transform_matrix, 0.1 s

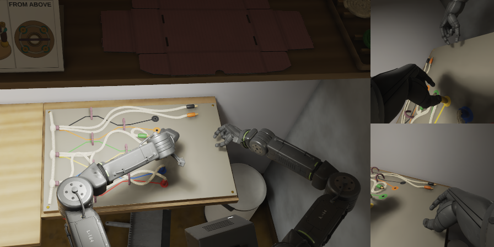R 591 -256 52, 8 57 -82, 99 -14 0, 13, tips 13 21 104, 13 57 105, 5 36 62, -8 34 56, -18 33 50. L 579 -68 83, 11 4 -99, -76 65 -6, 13, tips 13 -21 104, 13 -57 105, 5 -36 62, -8 -34 56, -18 -33 50. Base. Camera -134 275 1385, 50 -27 -82, -28 -95 14
right matrix: 0.115 0.990 0.079 0.591 0.811 -0.140 0.568 -0.256 0.574 -0.001 -0.819 0.052; gripper: 0.013; thumb: 0.013 0.021 0.104; index: 0.013 0.057 0.105; middle: 0.005 0.036 0.062; ring: -0.008 0.034 0.056; little: -0.018 0.033 0.050
left matrix: -0.647 -0.755 0.106 0.579 -0.757 0.653 0.038 -0.068 -0.098 -0.056 -0.994 0.083; gripper: 0.013; thumb: 0.013 -0.021 0.104; index: 0.013 -0.057 0.105; middle: 0.005 -0.036 0.062; ring: -0.008 -0.034 0.056; little: -0.018 -0.033 0.050
base: 0.000 0.000 0.000

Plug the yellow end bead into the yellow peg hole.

right matrix: 0.115 0.990 0.079 0.591 0.811 -0.140 0.568 -0.256 0.573 -0.001 -0.819 0.052; index: 0.012 0.058 0.105; middle: 0.005 0.037 0.062; ring: -0.008 0.034 0.055; little: -0.018 0.033 0.049
left matrix: -0.507 -0.862 0.029 0.579 -0.861 0.504 -0.060 -0.070 0.037 -0.056 -0.998 0.077; thumb: 0.013 -0.020 0.105
